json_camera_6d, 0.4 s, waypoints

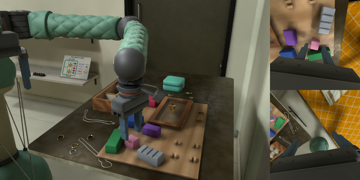R -297 2 514, 1 92 38, -72 27 -64, 110. L -10 124 703, 2 92 39, -66 30 -69, 46. Camera 441, -1 -92 -38
{"right": {"position": [-0.297, 0.002, 0.514], "rotation": [0.697, 0.264, -0.666, -0.717, 0.274, -0.641], "gripper": 0.110}, "left": {"position": [-0.010, 0.124, 0.703], "rotation": [0.751, 0.244, -0.614, -0.661, 0.298, -0.689], "gripper": 0.046}}

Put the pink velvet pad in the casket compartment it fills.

{"right": {"position": [-0.296, 0.002, 0.514], "rotation": [0.698, 0.264, -0.665, -0.716, 0.274, -0.642], "gripper": 0.110}, "left": {"position": [-0.010, 0.138, 0.710], "rotation": [0.751, 0.244, -0.613, -0.660, 0.299, -0.690], "gripper": 0.046}}
